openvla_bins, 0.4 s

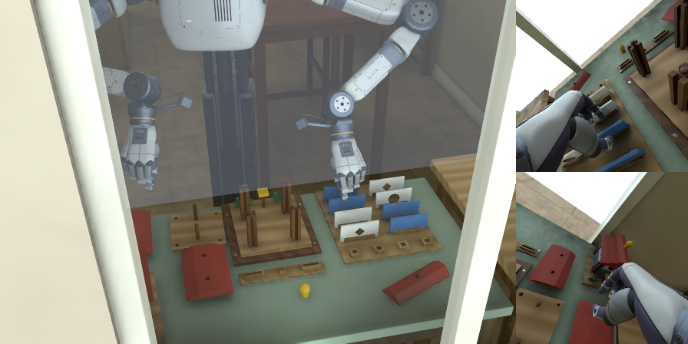R -253 24 1488, 4 82 58, -7 58 -81, 11, tips 15 28 125, 15 65 125, 6 43 74, -10 40 66, -21 39 59. L 217 50 1641, 4 81 58, -18 -57 80, 21, tips 15 -22 124, 15 -72 125, 6 -43 74, -10 -40 66, -21 -39 60. Base. Camera 1066, -4 -82 -57

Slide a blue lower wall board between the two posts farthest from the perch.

128 128 128 128 128 128 29 128 128 128 128 128 128 128 128 128 128 128 128 128 128 128 129 136 133 128 128 128 23 128 119 128 128 136 128 128 128 128 128 128 128 128 128 128 128 128 128
